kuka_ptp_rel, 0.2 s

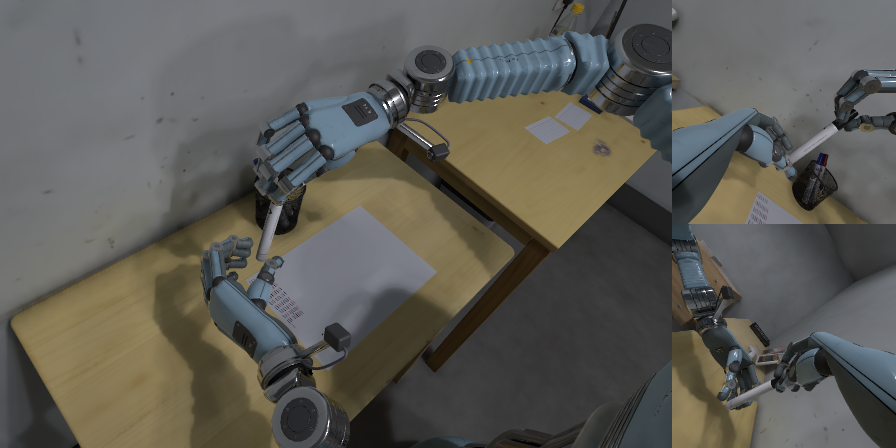R joints 104 45 -92 80 1 27 79, 599 157 251, 27 40 -88, -7 92 39, 4, tips 15 83 125, 25 103 128, 6 103 128, -11 96 122, -28 99 106. L joints 12 62 -17 119 -3 -23 139, 590 202 143, 39 -88 -27, -92 -40 -2, 32, tips 15 -65 129, 25 -113 127, 7 -113 127, -11 -113 123, -27 -115 107. Torso joints 289. Camera 320 438 665, 36 -54 -76, -68 -71 18

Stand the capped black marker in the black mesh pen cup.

R: GRIP(0.0)
L: GRIP(29.5)
L: SET_thumb({thumb_x -0.2, thumb_y 2.1, thumb_z -0.2})
L: SET_middle({middle_x 0.1, middle_y 1.6, middle_z 0.1})
